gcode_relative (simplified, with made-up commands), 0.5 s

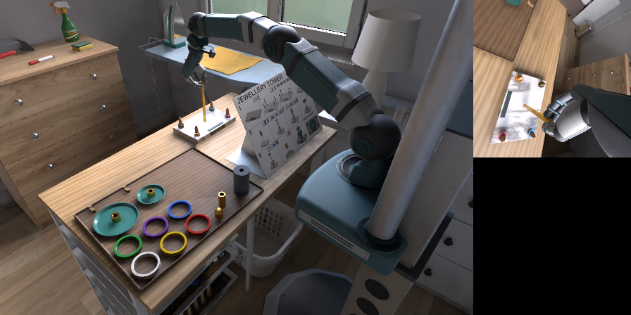R 767 -45 1028, -1 -55 -84, 53 71 -47, 7, tips 15 37 123, 24 58 125, 6 59 125. Base. Camera -140 668 1534, 56 -56 -61, -71 -71 0

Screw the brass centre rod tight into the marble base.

G91 G1 X1.3 Y-2.5 Z1.0 A21.9 B4.9 C-58.0 S0.0
M100 (index) 0.0 -1.3 -0.9
